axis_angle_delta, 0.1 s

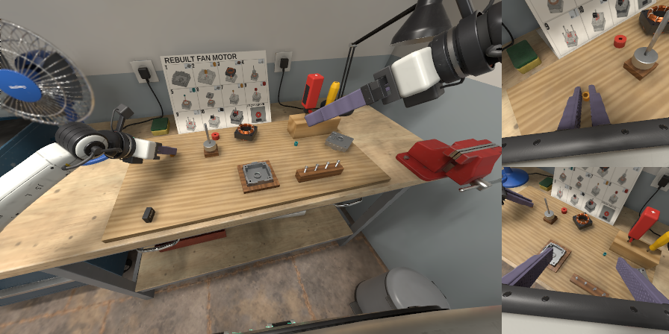R 474 -233 1152, 61 36 -70, 50 -87 0, 128. L 636 218 944, 67 -29 -69, -40 -92 0, 15. Base. Camera 150 -10 1330, 69 -9 -72, -12 -99 0

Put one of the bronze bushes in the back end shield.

right position: 0.0 0.0 0.0
left position: 0.0 -0.2 0.6; gripper: 0.0
